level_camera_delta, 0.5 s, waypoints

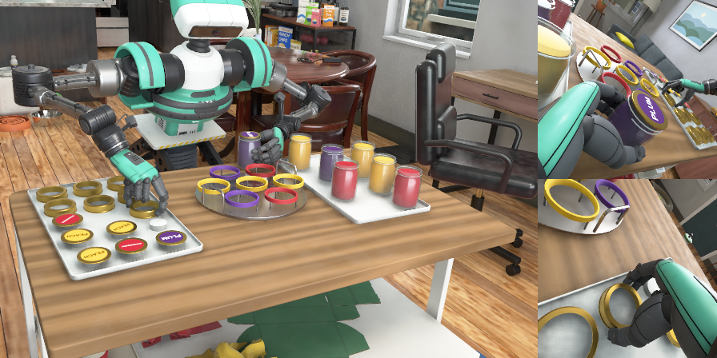R -255 559 1183, 1 100 -1, 93 -2 -37, 66, tips 15 6 125, 24 87 126, 6 87 125, -10 41 62, -21 39 56. L -25 526 1531, -84 24 -48, -49 1 87, 59, tips 15 -11 124, 21 -84 126, 4 -86 125, -12 -85 122, -28 -81 109. Base. Camera 580, 2 37 93, 100 -6 0

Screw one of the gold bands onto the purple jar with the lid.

R500494501500500500485t500512500i500493500m500493500r500501495l500501496 L501500500500500500485t500459489i500523497m500514498r500506500l500500500 B500500500
